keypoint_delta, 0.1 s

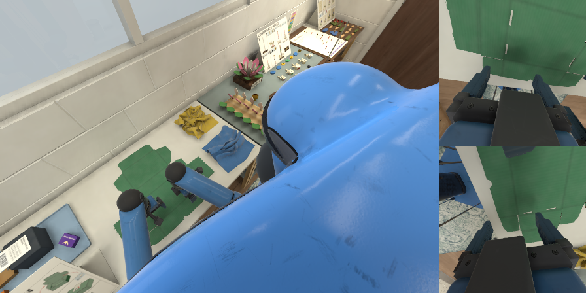R -157 787 240, 0 100 0, -71 0 71, 94. L -291 787 141, 0 100 0, 71 0 71, 94. Base. Head -45 58. Camera 907, 0 85 53, 100 0 0

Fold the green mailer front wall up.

R499499497500501501500500501 L499500497500499501500500501 B505488493
